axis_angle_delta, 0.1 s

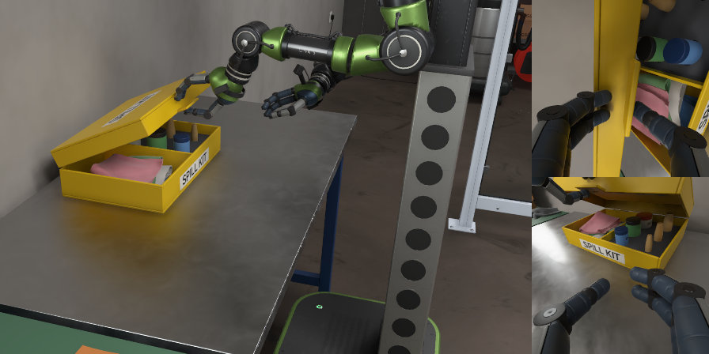R 312 -10 134, 73 58 -37, 62 -78 0, 23, tips 0 -20 146, 12 19 147, -12 20 147. L 470 205 207, 88 0 -48, -48 0 -88, 21, tips 0 20 146, 12 -18 147, -12 -18 147. Base. Camera -96 1570 713, 23 -87 -43, -96 -27 4

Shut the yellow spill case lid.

right position: 0.0 0.0 0.0; gripper: 2.3; thumb: 0.0 0.0 0.0; index: 0.0 0.1 0.0; middle: 0.0 0.0 0.0
left position: -1.5 0.0 -2.7; rotation: -0.03 -1.00 0.00 5.0; gripper: 1.8; thumb: 0.0 -0.3 -0.1; index: 0.0 0.0 0.0; middle: 0.0 0.0 0.0
base: 0.0 0.0 0.0
